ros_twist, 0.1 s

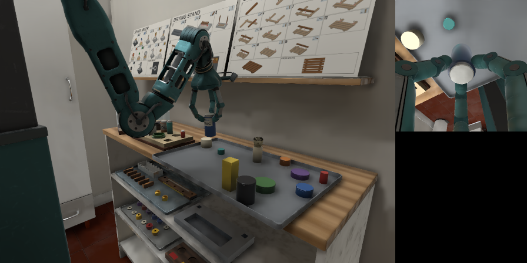R 395 -147 147, 7 -6 -100, -97 -25 -5, 31, tips 0 -23 151, 21 12 151, -20 11 151. Camera -217 -525 287, 79 55 -25, 57 -82 -1

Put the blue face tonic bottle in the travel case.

twist: {linear: {x: 0.090, y: 0.217, z: 0.022}, angular: {x: 0.03, y: 0.02, z: 0.28}}
gripper: {position: 0.015}
thumb: {thumb_x: 0.000, thumb_y: 0.000, thumb_z: 0.000}
index: {index_x: 0.000, index_y: -0.010, index_z: -0.001}
middle: {middle_x: 0.000, middle_y: 0.000, middle_z: 0.000}
